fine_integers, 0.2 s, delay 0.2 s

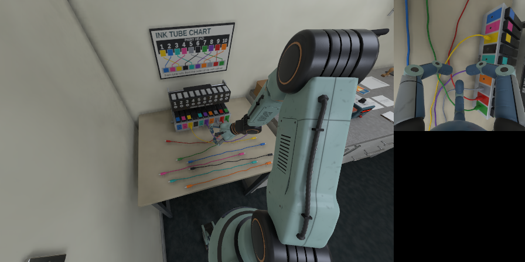R 470 -21 931, 46 44 -77, 88 -36 32, 29, tips 0 -22 133, 19 11 132, -19 11 132. Base. Head -14 52. Camera 43 191 1556, 60 -15 -78, -25 -97 0
46959,-2064,93133,-23031,-17292,-10259,2859,0,-2247,13260,1908,1105,13247,-1924,1139,13225,0,0,0,-2509,8992

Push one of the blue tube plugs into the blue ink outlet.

43837,2750,92708,-19696,-19929,-9546,2855,0,-2324,13261,1917,1114,13240,-1928,1149,13218,-1,0,0,-2514,8990
